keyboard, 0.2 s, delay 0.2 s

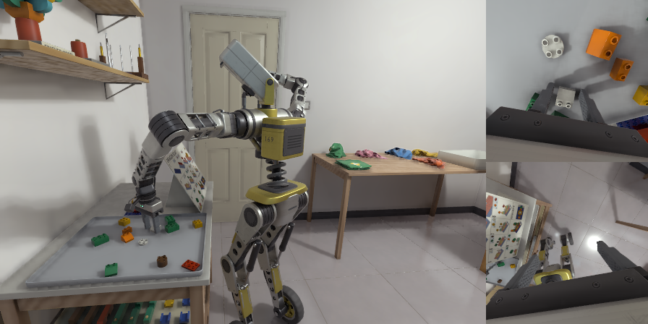R 54 37 1424, 0 100 0, 75 0 66, 110. L -348 480 819, 5 100 7, -84 0 54, 48. Base. Camera 503, 0 25 97, 100 -1 0

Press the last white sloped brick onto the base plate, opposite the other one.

L> x48
